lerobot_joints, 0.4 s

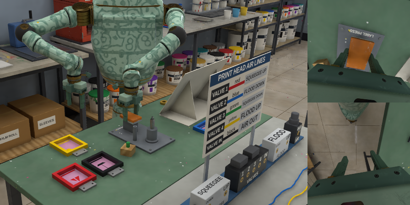R joints 71 63 -102 122 -140 82 -103, 326 -277 94, 1 1 -100, 58 81 1, 68. L joints 86 -2 -121 67 116 -69 128, 460 -18 82, 0 -1 -100, -65 76 -1, 58. Torso joints 479. Base. Camera 2040 -146 830, -91 14 -39, 13 99 3
{"right_j1.pos": 71.2, "right_j2.pos": 63.0, "right_j3.pos": -102.4, "right_j4.pos": 122.1, "right_j5.pos": -139.6, "right_j6.pos": 81.9, "right_j7.pos": -102.8, "right_grip.pos": 62, "left_j1.pos": 86.3, "left_j2.pos": -2.0, "left_j3.pos": -121.0, "left_j4.pos": 66.9, "left_j5.pos": 116.4, "left_j6.pos": -69.4, "left_j7.pos": 128.2, "left_grip.pos": 53, "t1.pos": 478.7, "forward.pos": 0.0, "left.pos": 0.0, "turn_left.pos": 0.0}

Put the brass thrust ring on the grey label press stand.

{"right_j1.pos": 71.2, "right_j2.pos": 63.0, "right_j3.pos": -102.4, "right_j4.pos": 122.1, "right_j5.pos": -139.6, "right_j6.pos": 81.9, "right_j7.pos": -102.8, "right_grip.pos": 62, "left_j1.pos": 86.3, "left_j2.pos": -2.0, "left_j3.pos": -121.0, "left_j4.pos": 66.7, "left_j5.pos": 116.4, "left_j6.pos": -69.5, "left_j7.pos": 128.0, "left_grip.pos": 66, "t1.pos": 478.7, "forward.pos": 0.3, "left.pos": 0.0, "turn_left.pos": 0.0}
